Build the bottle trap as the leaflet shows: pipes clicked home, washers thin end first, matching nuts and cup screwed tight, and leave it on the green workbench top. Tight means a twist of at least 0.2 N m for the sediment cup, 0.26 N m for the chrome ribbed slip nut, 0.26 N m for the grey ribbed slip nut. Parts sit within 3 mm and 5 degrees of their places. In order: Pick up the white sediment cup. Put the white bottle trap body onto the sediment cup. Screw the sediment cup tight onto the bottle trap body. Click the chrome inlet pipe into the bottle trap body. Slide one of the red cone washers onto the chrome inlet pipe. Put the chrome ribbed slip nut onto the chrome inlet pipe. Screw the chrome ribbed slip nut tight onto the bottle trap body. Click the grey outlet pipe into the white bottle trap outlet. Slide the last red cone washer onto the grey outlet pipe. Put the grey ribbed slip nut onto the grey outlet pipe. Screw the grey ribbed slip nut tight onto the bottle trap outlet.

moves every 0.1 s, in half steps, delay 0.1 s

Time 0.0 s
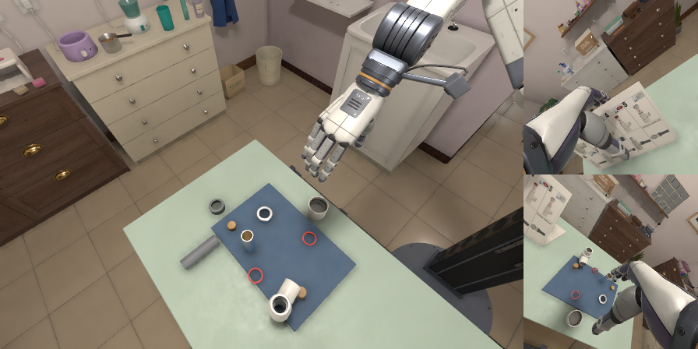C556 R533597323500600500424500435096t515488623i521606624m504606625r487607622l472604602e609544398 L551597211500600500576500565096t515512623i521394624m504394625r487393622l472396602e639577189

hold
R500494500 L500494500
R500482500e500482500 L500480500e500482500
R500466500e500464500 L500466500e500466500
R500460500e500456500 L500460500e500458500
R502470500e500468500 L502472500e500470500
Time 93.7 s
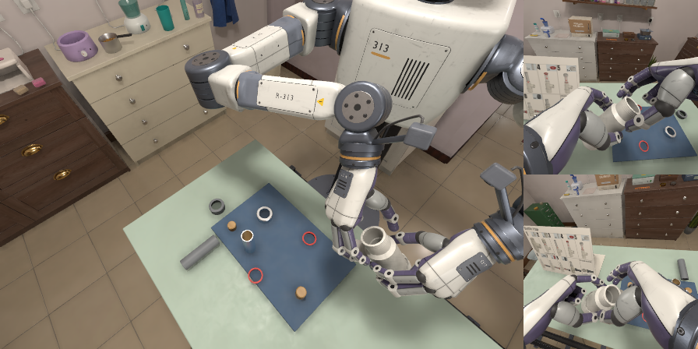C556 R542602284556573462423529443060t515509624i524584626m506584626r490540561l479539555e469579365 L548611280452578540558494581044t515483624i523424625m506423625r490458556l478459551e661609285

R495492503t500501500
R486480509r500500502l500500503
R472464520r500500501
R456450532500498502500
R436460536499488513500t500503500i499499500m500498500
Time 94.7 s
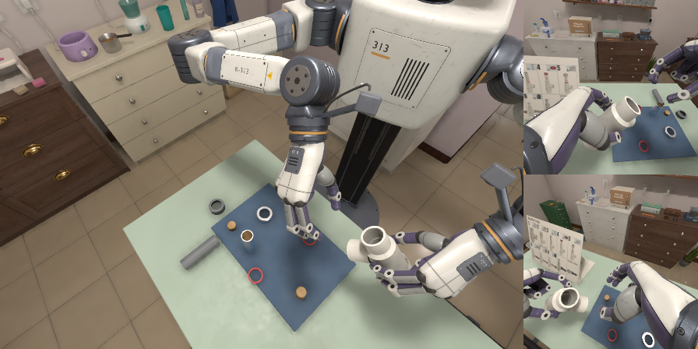C556 R518601294543586472436508424047t515518624i524580626m506579625r490541565l479539559e457577385 L548611280452578540558494581044t515483624i523424625m506423625r490458556l478459551e661609285

R411574525504442546500i500503500
R411574525507442543500
R411576525511440541500
R411574523512440538500
R426576520511450532500
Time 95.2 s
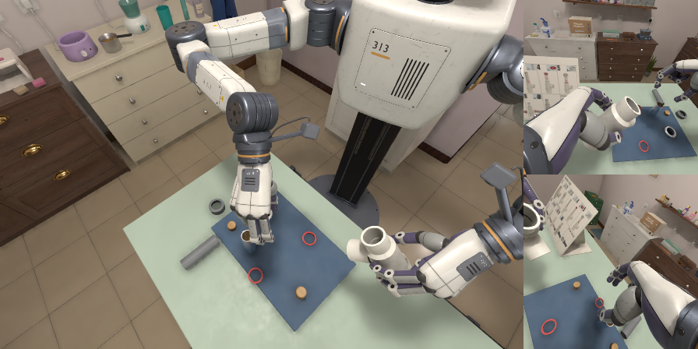C556 R493622301514599493486495401054t515512624i523581626m506581625r490541566l479539559e450581404 L548611280452578540558494581044t515483624i523424625m506423625r490458556l478459551e661609285

R448578515509464523500e497514517
R471578508505480513500
R488570502502492508500
R498554500
R500536500
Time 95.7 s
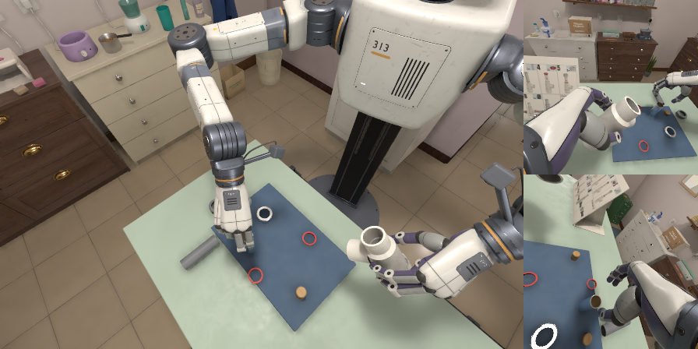C556 R483639304500600500509500400054t515512624i523581626m506581625r490541566l479539559e450586405 L548611280452578540558494581044t515483624i523424625m506423625r490458556l478459551e661608285

R500520500500500500500
R500512502
hold
R500502500
hold
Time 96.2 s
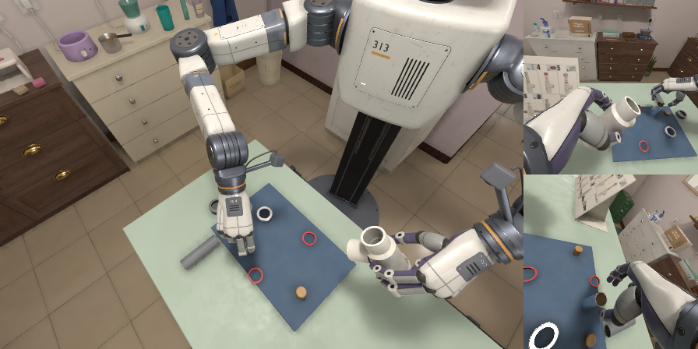C556 R482645304500600500509500400054t515512624i523581626m506581625r490541566l479539559e451588405 L548611280452578540558494581044t515483624i523424625m506423625r490458556l478459551e661608285

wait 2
R500514502
R501530504
R501542504
R500544502
R500536500
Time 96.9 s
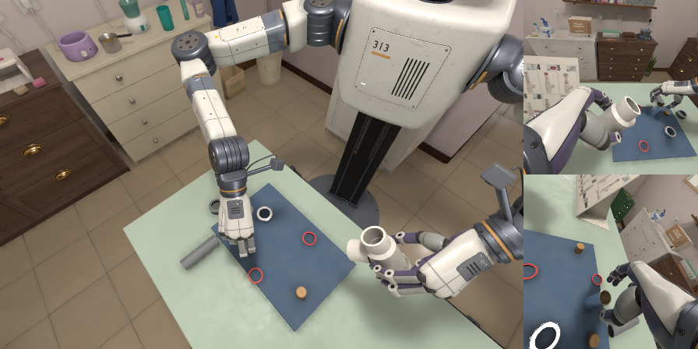C556 R483651305500600500509500400054t515512624i523581626m506581625r490541566l479539559e451592405 L548611280452578540558494581044t515483624i523424625m506423625r490458556l478459551e661608285

R500526500
R500514500
hold
hold
Rt500507500i500494500m500494500
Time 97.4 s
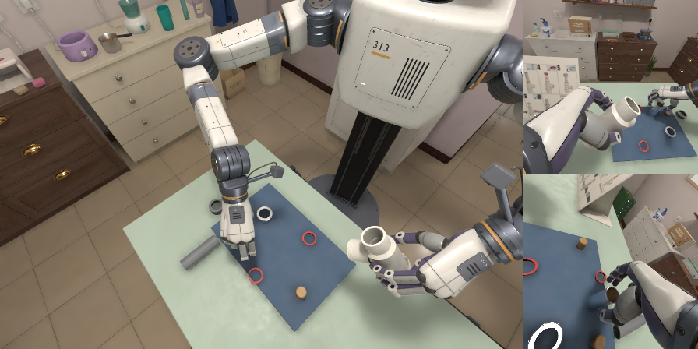C556 R483656305500600500509500400054t515512624i523581626m506581625r490541566l479539559e451593405 L548611280452578540558494581044t515483624i523424625m506423625r490458556l478459551e661608285

Rt500513500i500488500m500488500
Ri500488500m500488500
Rt500510500i500487500m500488500
Rt500509500i500494500m500490500
Rt500502501i500494500m500498500
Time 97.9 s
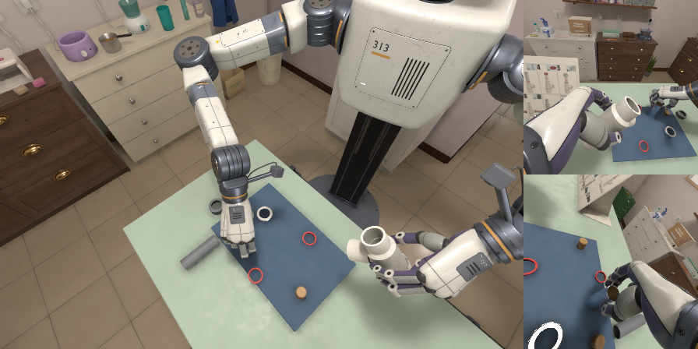C556 R483655305500600500509500400029t515524624i524568626m506568625r490541566l479539559e451593405 L548611280452578540558494581044t515483624i523424625m506423625r490458556l478459551e661608285

Rt500505499i500496499m500497499
Rt502521493i499489496m499491495r500500498l500500498
Rt503535486i497484494m499484493r500500497
Rt504538484i497482493m499482492l501500497
Rt504538484i497480493m499480492r500500497
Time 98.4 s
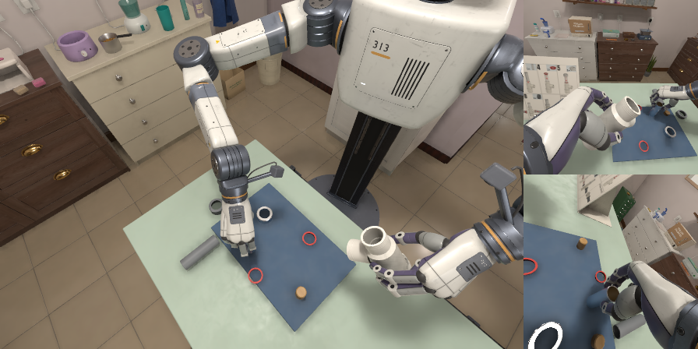C556 R483655305500600500509500400023t515526624i524564625m506566625r490541564l479539558e451593405 L548611280452578540558494581044t515483624i523424625m506423625r490458556l478459551e661608285

Rr500500497l501501498
Rl500500498
Rt504536485m501482492r500500497l500500498
Rt504534485i497482493m501483492l500500498
Rt503532487i497483494m501484493r500501497l500501498
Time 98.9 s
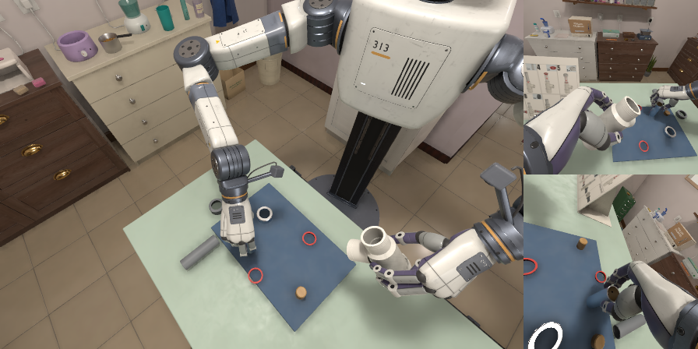C556 R483655305500600500509500400022t515526624i525563625m505565625r490540560l479540554e451593405 L548611280452578540558494581044t515483624i523424625m506423625r490458556l478459551e661608285

R500492500t503530488i497485494m500485493l500501498
R500476500t503530489i496485495m500486494l500501498e496480501
R500458500t503529489r499501498
R500442500i497486495l500501499
R500428500r499501499
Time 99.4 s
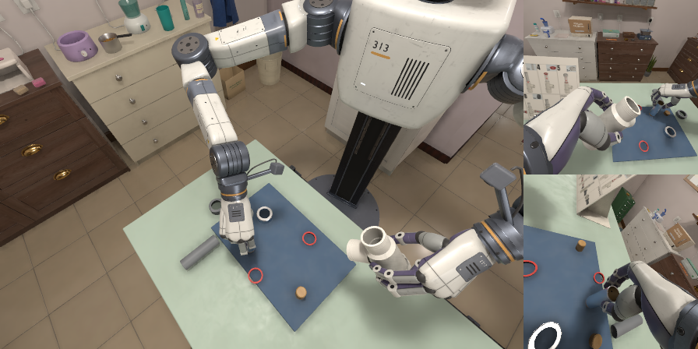C556 R483650305500600500509500400023t515526624i524563625m506565625r490542557l478541551e451589406 L548611280452578540558494581044t515483624i523424625m506423625r490458556l478459551e661609285

R500412500
R506400501499500496500
R514388499494500489500
R532386497485500477500e494470522
R553392497474500463500e494486532
